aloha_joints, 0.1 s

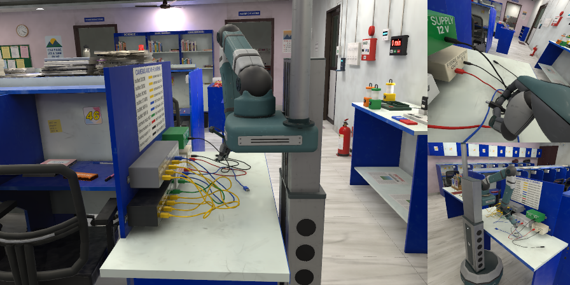R joints 73 55 140 -55 43, 202 -355 71, 44 -4 -90, -28 -96 -9, 1, tips 18 35 106, 18 56 108, 7 45 63. Torso joints 768. Base. Camera 110 1177 546, 7 -97 -24, -100 -7 -3
[1.280, 0.965, 2.444, -0.956, 0.743, 0.01, 0.018, 0.035, 0.106, 0.018, 0.056, 0.108, 0.007, 0.045, 0.063, 0.768, 0.000, 0.000, 0.000]

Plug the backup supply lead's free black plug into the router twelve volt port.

[1.267, 1.010, 2.439, -1.044, 0.802, 0.00, 0.021, 0.045, 0.102, 0.020, 0.047, 0.103, 0.007, 0.045, 0.063, 0.768, 0.000, 0.000, 0.000]
